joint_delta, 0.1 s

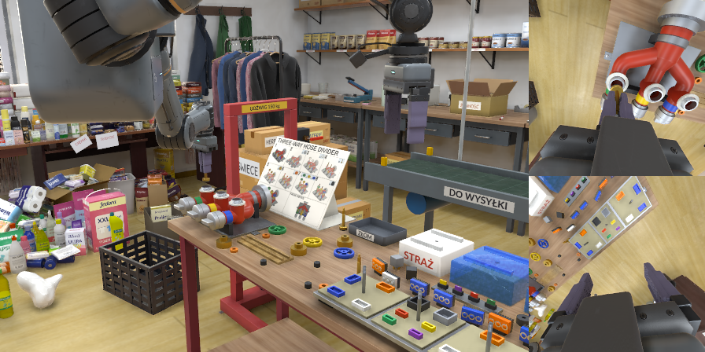R joints 115 15 -113 86 -75 26 160, 529 -78 453, 0 0 -100, 0 -100 0, 94. L joints 9 32 71 63 16 -97 -55, 173 803 186, 0 0 -100, 56 -83 0, 9. Torso joints 657. Base. Camera 160 -923 606, 13 96 -25, 99 -13 -2

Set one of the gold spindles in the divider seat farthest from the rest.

L500500500497499503499491 B500500500
